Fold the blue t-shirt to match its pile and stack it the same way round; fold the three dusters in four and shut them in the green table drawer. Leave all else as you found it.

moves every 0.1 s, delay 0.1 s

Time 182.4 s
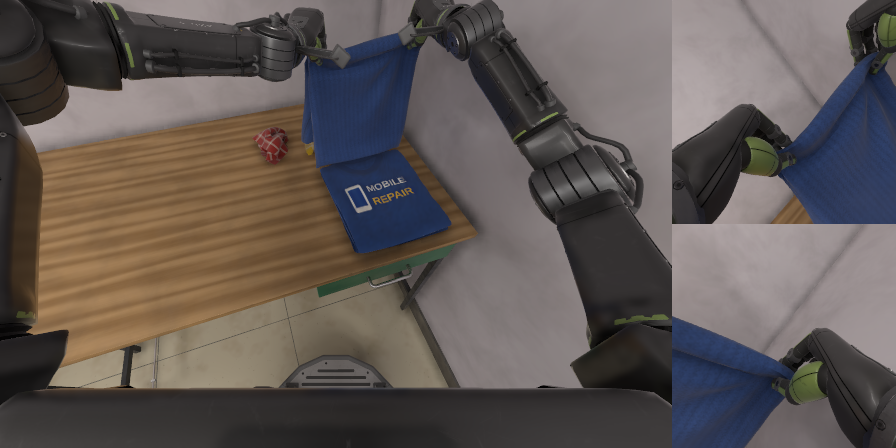C556 R544565423489577563487436575004t516534625i521554627m504553627r488548622l472549609e582565306 L495565407515576563482564426002t515464626i521447627m501448626r487452622l472451609e427524305 E500555

R501508487 L502510488
R503508486 L502509486
R503509484501500500500 L503509484501500500500
R504509483e513509491 L504509484e504506503
R503510483 L504510484501500499500e505506503
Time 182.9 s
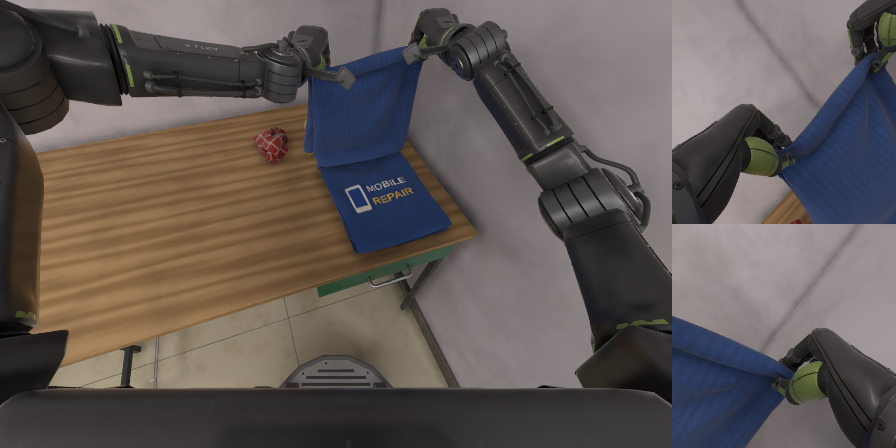C556 R546570417489576564487435575004t516534625i521554627m504553627r488548622l472549609e588571302 L497570401515576563482565426002t515464626i521447627m501448626r487452622l472451609e424526305 E500555

R504510484501500500500 L504510484
R503511484 L503512484
R503511484501499500500 L503511484501500500500
R503511484 L504511484
R503512484501500500500 L504512484501500500500
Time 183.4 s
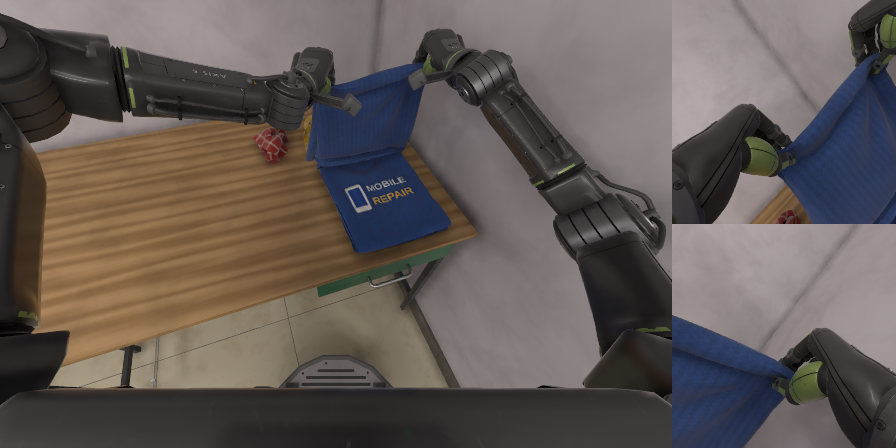C556 R549576409488575565487434574004t516534625i521554627m504553627r488548622l472549609e595577296 L499576393516575565482566427002t515464626i521447627m501448626r487452622l472451609e423529306 E500555

R503512483 L504512484502500500500
R503513483502500500500 L504513484e507510505
R504512484 L504513484501500499500e508509505
R504514484502500500500 L504513484502500499500e509510505
R504514483 L504515483
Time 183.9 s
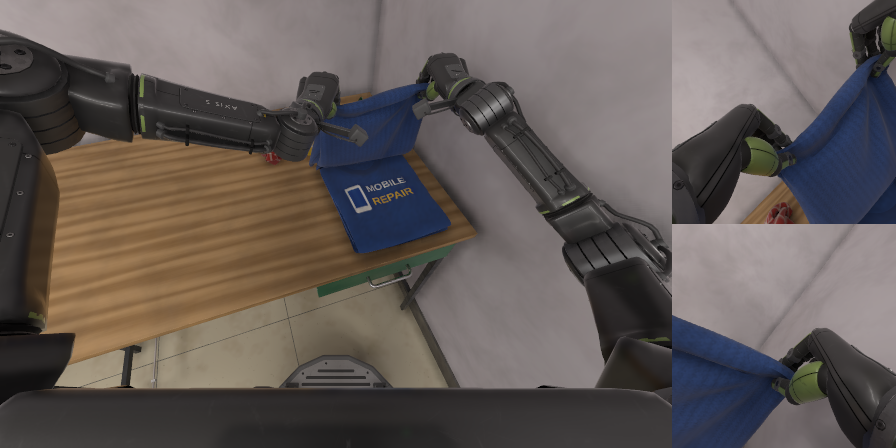C556 R552583401488573567487432572004t516534625i521554627m504553627r488548622l472549609e600584289 L502583385516573566483568429002t515464626i521447627m501448626r487452622l472451609e422533307 E500555

R503514483501500500500 L504515483501500500500
R503513484502500500500 L504514484502500500500
R502512486 L503512486
R501508490 L502508490501500499500
R501503494 L500504494
